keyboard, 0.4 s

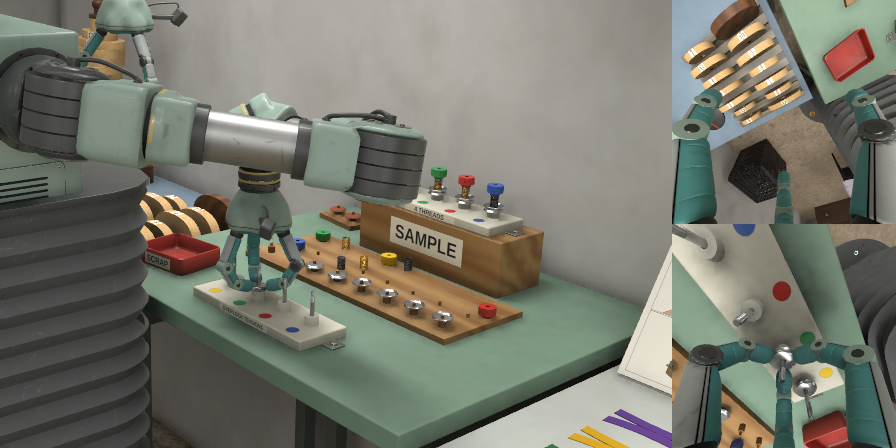R -92 528 1364, 0 100 -3, -95 1 32, 23, tips 0 -21 132, 17 10 132, -16 9 132. L -344 299 1702, 0 100 0, 67 0 -75, 142, tips 0 82 147, 71 -41 147, -71 -41 147. Base. Camera 559, 1 30 95, 100 -4 0

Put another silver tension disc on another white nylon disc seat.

R> f2 x15 L> s1
